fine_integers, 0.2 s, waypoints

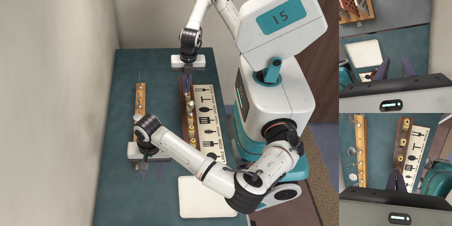R 337 -133 185, 1 -1 -100, -100 0 -1, 4. L 480 270 179, 0 0 -100, 100 0 0, 43. Base. Camera 438 804 1106, -2 -66 -75, -100 3 0
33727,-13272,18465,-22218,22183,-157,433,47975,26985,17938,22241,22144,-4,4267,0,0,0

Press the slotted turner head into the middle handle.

32264,-12431,18465,-22229,22207,-9,0,47993,26978,17922,22240,22142,3,4267,0,-1,0
